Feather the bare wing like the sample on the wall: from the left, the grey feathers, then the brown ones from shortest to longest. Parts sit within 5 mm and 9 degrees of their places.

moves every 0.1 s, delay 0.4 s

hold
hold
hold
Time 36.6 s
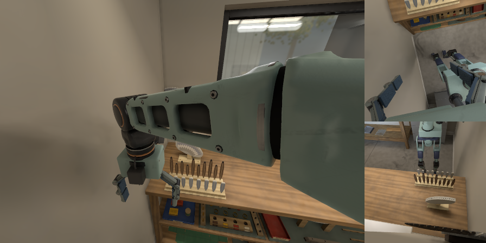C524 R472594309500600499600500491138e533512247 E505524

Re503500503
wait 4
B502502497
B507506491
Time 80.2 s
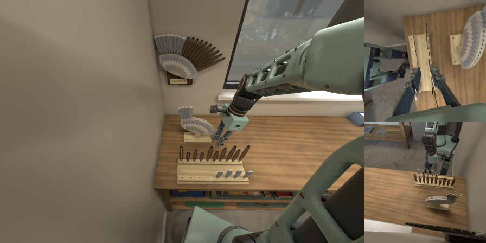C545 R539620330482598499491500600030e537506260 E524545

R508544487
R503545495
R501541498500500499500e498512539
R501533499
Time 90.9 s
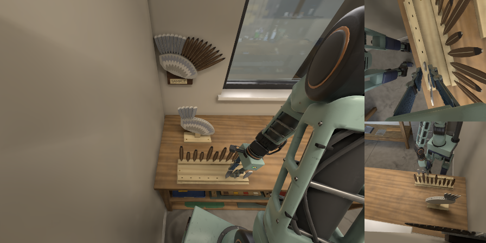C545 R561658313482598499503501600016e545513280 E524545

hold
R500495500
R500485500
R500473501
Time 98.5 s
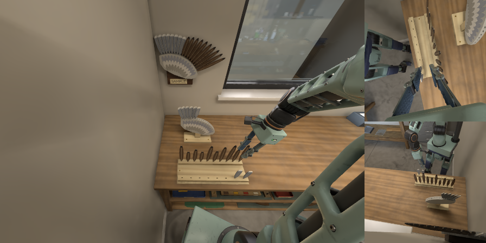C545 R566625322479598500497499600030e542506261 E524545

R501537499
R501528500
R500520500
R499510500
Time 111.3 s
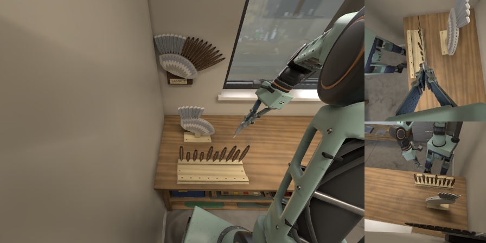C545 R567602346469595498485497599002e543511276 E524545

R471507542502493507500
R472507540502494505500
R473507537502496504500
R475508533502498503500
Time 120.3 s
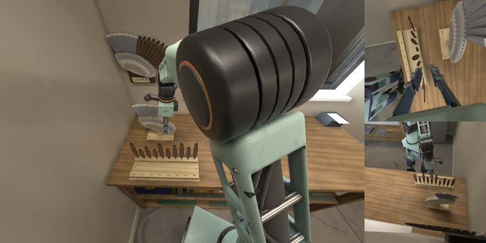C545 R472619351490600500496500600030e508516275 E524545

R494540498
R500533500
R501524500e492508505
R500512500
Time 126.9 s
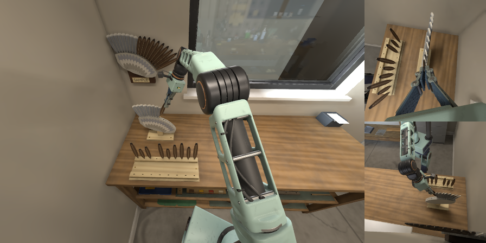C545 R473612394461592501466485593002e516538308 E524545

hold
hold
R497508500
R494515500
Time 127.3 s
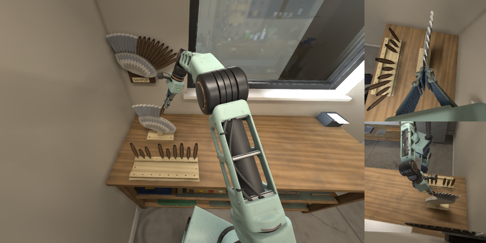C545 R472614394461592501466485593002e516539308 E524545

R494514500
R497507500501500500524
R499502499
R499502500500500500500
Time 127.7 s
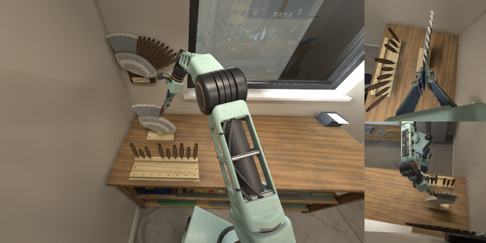C545 R472615394461592501466485593002e516539308 E524545

hold
hold
hold
hold
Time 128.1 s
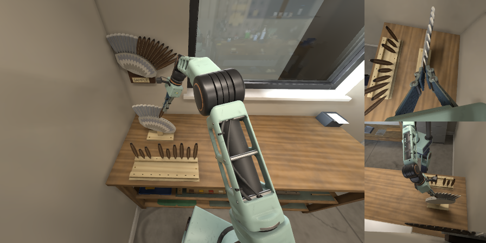C545 R470619394461592501466484593012e515540308 E524545

hold
R505492500
R510484499
R514478490e504484487
R513478478
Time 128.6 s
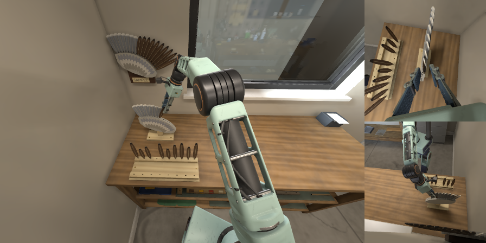C545 R470619394461592501466485593030e515540309 E524545

R502486464499502498500
R489499456499504496500
R476508456498507493500
R468510459497510490500
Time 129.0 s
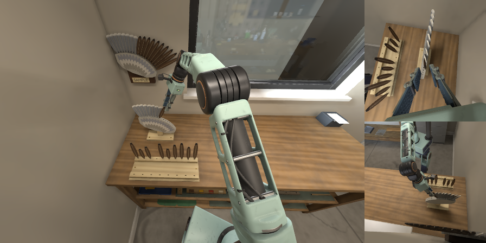C545 R474614392461592501466485593030e516536306 E524545

R463512463496511488500
R463513465496512488500e468500480
R463513465497512489500e467503481
R463512464497511489500
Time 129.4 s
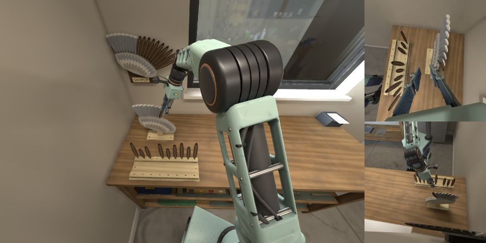C545 R470611375466594502471487595030e514523291 E524545

R464514465497511489500
R465518468497511490500
R473529475497509492500
R483540484498505495500
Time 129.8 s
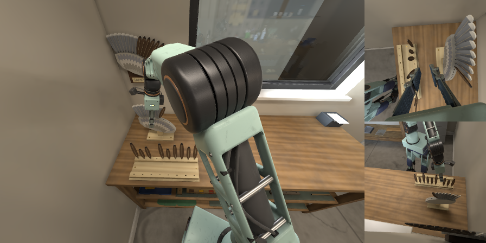C545 R454617360483598502487496599030e501522282 E524545

R493546493499502498500
R498546498e486515506
R500543500e488515506
R500535501
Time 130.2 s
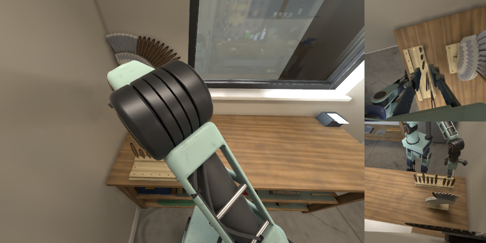C545 R440625346498600499503501600030e488528278 E524545

R501527500
R500519500
R500510500
R500503500
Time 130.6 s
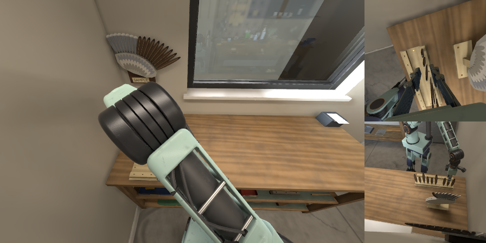C545 R438645344501600498504502600030e482535281 E524545

hold
hold
R500500500500500500470
hold
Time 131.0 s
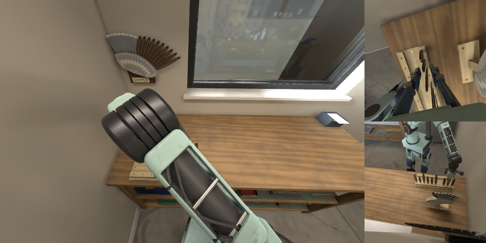C545 R438654344500600498504502600030e480539283 E524545

hold
hold
hold
hold
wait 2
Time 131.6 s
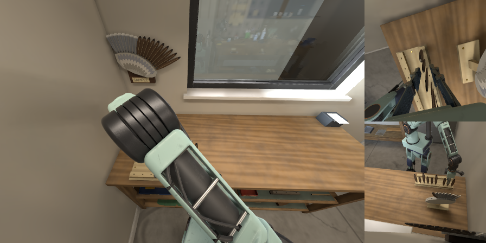C545 R438654344500600498504502600029e480539283 E524545

hold
hold
R500495500
R500487500
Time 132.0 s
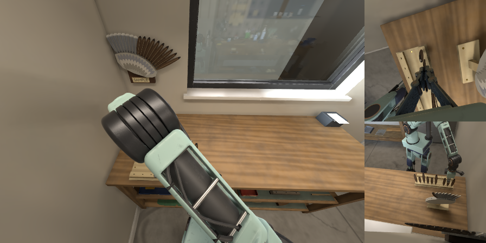C545 R438654344500600498504502600002e480539283 E524545

R501477505
R501469514
R503465525
R506464532500499501500
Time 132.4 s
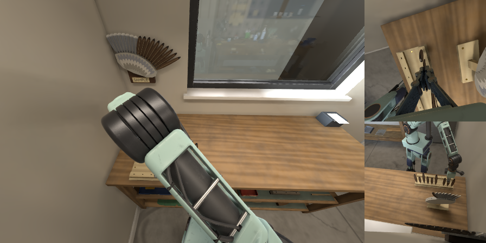C545 R438653344500600498504502600002e480538283 E524545

R514467534501497504500
R526472532502494507500e523488509
R535475528503492510500
R538478525503491511500
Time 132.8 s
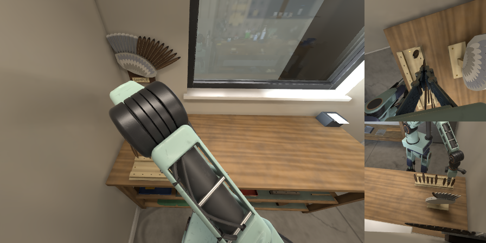C545 R439639352500600499504501600002e483536284 E524545

R541479525503490511500
R542480524503490511500
R541479523503490512500
R541479524503490512500
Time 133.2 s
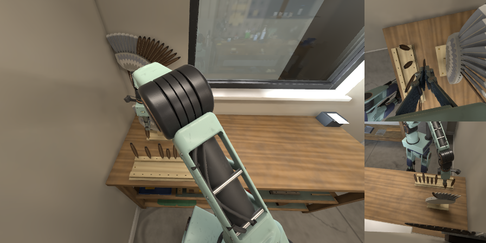C545 R451627365488599501495498600002e493532288 E524545

R540479525503490511500
R539480525503490511500e528504516
R529484528502492510500
R512491532501494507500
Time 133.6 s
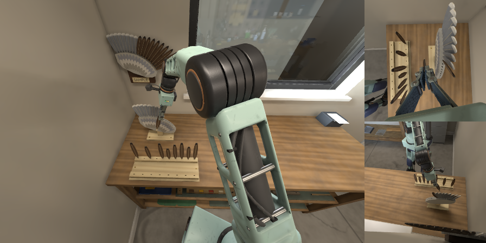C545 R469617375470595503480491598002e510525292 E524545

R498499528501496504500
R491506516
R492507506
hold
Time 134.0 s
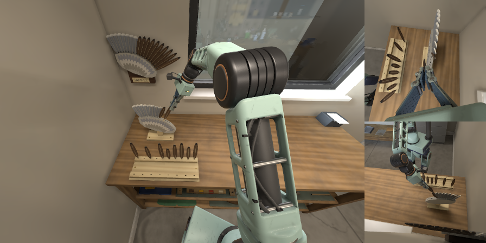C545 R483610387456590502470483594002e522527299 E524545

hold
hold
R498501500
R497503501
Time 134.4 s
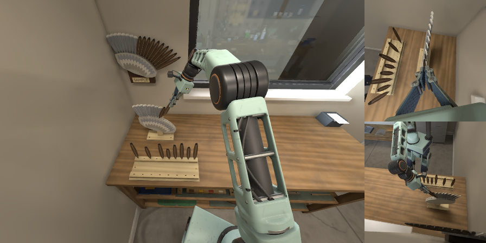C545 R480611393453588501468482593002e524535306 E524545

R497504501
R497505500
R497505500
R497505500
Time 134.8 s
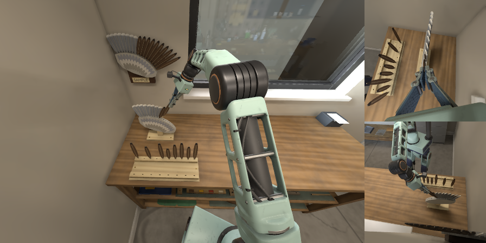C545 R480612393453588501468482593002e523535306 E524545

R498503500
hold
R500500500
hold
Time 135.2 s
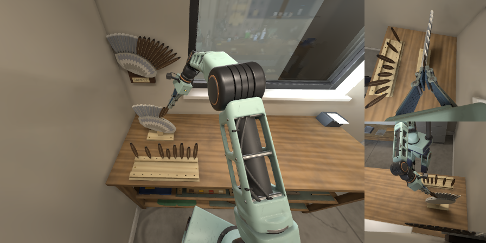C545 R479614394454589501468482593002e523535307 E524545

R499501500
R496508500
R493514500
R493512500
R496507500500500500524
hold
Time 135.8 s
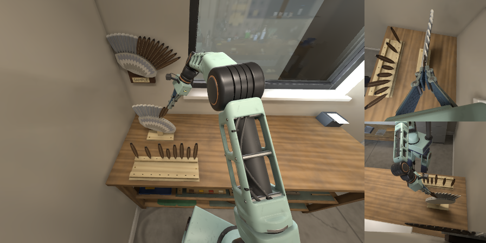C545 R478614394454589501468482593002e522536307 E524545

hold
hold
R501499500
hold
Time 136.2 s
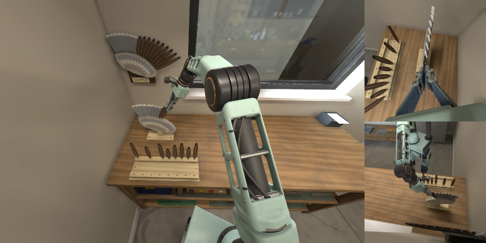C545 R476619394454589501468482593006e521537308 E524545

hold
hold
R506492501
R512484499
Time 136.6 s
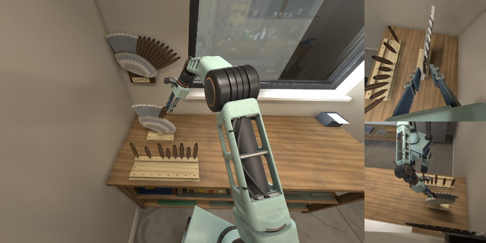C545 R476619394454589501468482593030e521537308 E524545

R515480489
R514480475500500499500
R508489460499503497500
R500501451498506494500e492467459
R496509450496509490500
